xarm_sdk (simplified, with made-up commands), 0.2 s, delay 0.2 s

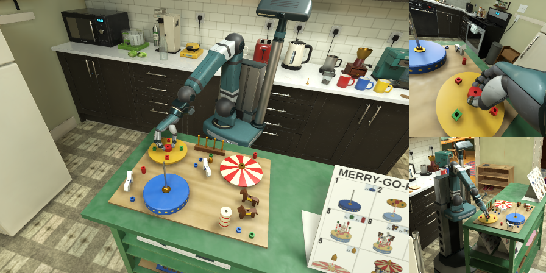R 516 -14 946, 23 34 -91, 83 -56 0, 26, tips 15 25 124, 22 65 125, 3 67 125. Base. Camera 1016 508 1543, -67 -44 -60, -58 81 5
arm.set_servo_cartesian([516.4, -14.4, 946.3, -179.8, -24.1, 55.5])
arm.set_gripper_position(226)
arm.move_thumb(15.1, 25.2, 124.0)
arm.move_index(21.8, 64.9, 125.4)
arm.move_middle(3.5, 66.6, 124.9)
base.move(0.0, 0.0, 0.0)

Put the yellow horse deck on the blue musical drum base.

arm.set_servo_cartesian([517.0, -14.1, 954.7, -179.8, -24.1, 55.7])
arm.set_gripper_position(93)
arm.move_thumb(18.2, 52.6, 115.1)
arm.move_index(20.0, 45.8, 118.4)
arm.move_middle(4.3, 58.2, 122.0)
